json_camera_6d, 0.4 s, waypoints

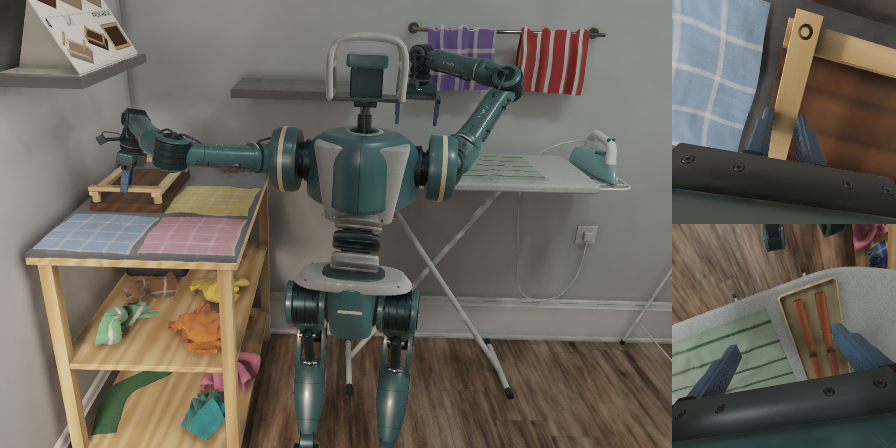R 259 -333 1875, -3 92 39, -99 -7 8, 110. L -629 -113 1735, -26 89 38, 0 -39 92, 25. Base. Camera 660, 3 -92 -39
{"right": {"position": [0.259, -0.333, 1.875], "rotation": [-0.103, 0.382, -0.918, -0.994, -0.070, 0.082], "gripper": 0.110}, "left": {"position": [-0.629, -0.113, 1.735], "rotation": [-0.966, -0.238, -0.102, -0.001, -0.390, 0.921], "gripper": 0.025}, "base": [0.000, 0.000, 0.000]}

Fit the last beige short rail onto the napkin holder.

{"right": {"position": [0.256, -0.334, 1.875], "rotation": [-0.103, 0.382, -0.918, -0.994, -0.066, 0.084], "gripper": 0.110}, "left": {"position": [-0.629, -0.107, 1.737], "rotation": [-0.971, -0.224, -0.088, 0.004, -0.379, 0.925], "gripper": 0.011}, "base": [0.000, 0.000, 0.000]}
